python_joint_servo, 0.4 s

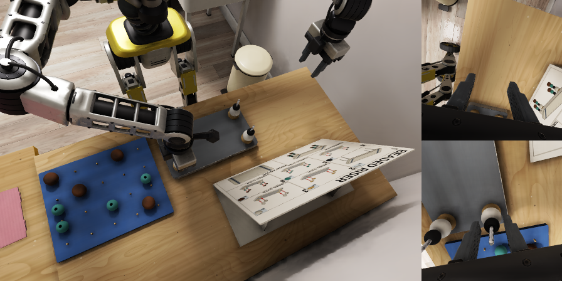R joints 96 25 -110 91 -84 73 -26, 467 -92 70, 0 0 -100, 100 0 0, 37. L joints 86 78 -76 112 -87 99 126, 377 370 175, 0 0 -100, 100 4 0, 53. Torso joints 432. Base. Camera 682 -173 740, -32 26 -91, 42 90 11
right.servo_j([1.683, 0.436, -1.916, 1.582, -1.470, 1.272, -0.453])
right.gripper.move(0.037)
left.servo_j([1.495, 1.369, -1.325, 1.950, -1.520, 1.736, 2.196])
left.gripper.move(0.053)
torso.move(0.432)
base.move(0.000, 0.000, 0.000)

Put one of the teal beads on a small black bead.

right.servo_j([1.714, 0.515, -1.922, 1.627, -1.459, 1.285, -0.127])
right.gripper.move(0.041)
left.servo_j([1.495, 1.368, -1.324, 1.950, -1.520, 1.738, 2.198])
